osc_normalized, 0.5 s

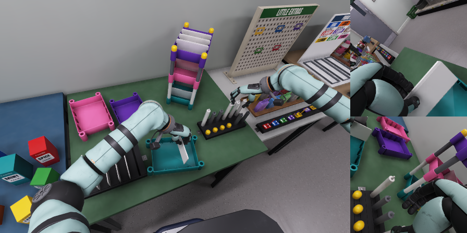R 539 -240 951, 0 0 -100, 64 77 0, 30, tips 13 18 104, 18 60 105, 4 61 105. L 436 28 884, -1 -8 -100, 4 100 -8, 0, tips 15 -37 101, 18 -49 104, 4 -48 102. Base. Camera 154 175 1437, 58 -22 -79, -22 -97 11

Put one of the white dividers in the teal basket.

[-0.001, -0.002, 0.000, 0.000, 0.000, 0.000, 0.24, 0.000, 0.000, 0.000, 0.000, 0.000, 0.000, 0.000, 0.000, 0.000, -0.009, -0.164, -0.165, -0.023, 0.005, -0.049, 1.00, 0.000, 0.000, 0.000, 0.000, 0.000, 0.000, 0.000, 0.000, 0.000, 0.000, 0.000, 0.000]
